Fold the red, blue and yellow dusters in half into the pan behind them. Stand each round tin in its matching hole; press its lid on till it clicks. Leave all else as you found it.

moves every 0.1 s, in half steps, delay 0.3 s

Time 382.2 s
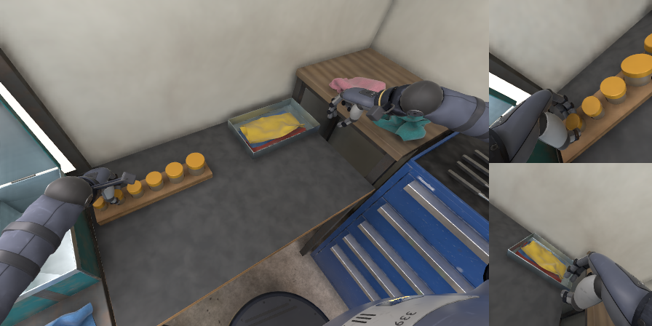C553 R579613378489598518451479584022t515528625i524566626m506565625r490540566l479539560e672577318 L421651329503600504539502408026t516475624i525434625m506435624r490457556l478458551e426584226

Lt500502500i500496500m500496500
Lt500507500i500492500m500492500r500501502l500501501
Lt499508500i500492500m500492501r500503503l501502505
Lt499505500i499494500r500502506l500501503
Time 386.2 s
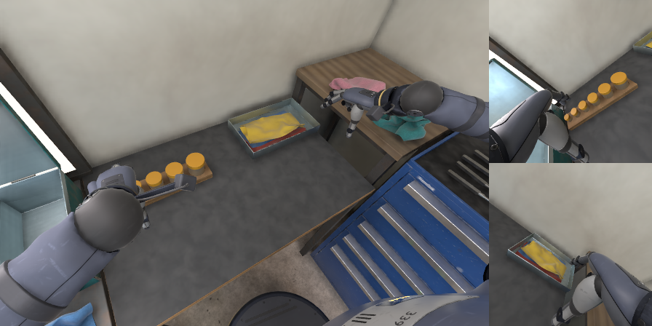C553 R579613378489598518451479584096t515487623i524604625m506606626r490540566l479539560e672577318 L453613306493599512550514415096t515513623i524394624m506394625r490460566l478461560e425573211

hold
hold
hold
hold
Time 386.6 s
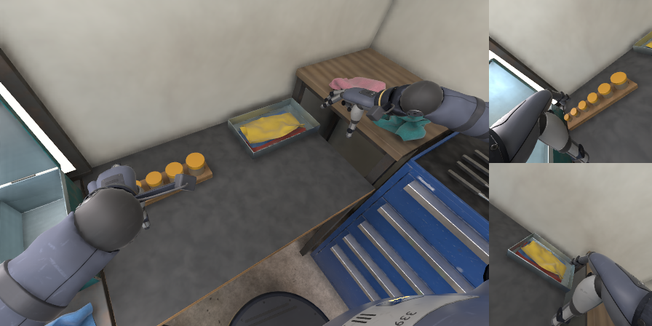C553 R579613378489598518451479584096t515487623i524604625m506606626r490540566l479539560e672577318 L453613306493599512550514415096t515513623i524394624m506394625r490460566l478461560e425573211

hold
hold
hold
hold
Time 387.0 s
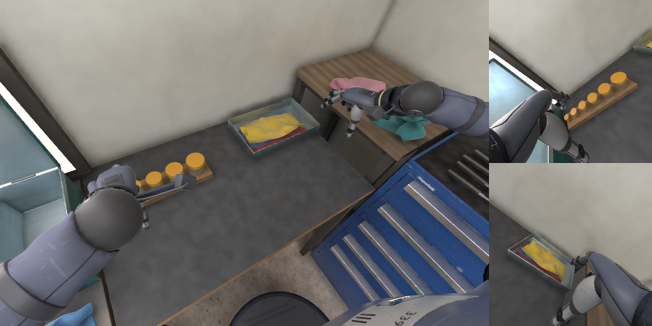C553 R579613378489598518451479584096t515487623i524604625m506606626r490540566l479539560e672577318 L453613306493599512550514415096t515513623i524394624m506394625r490460566l478461560e425573211

done
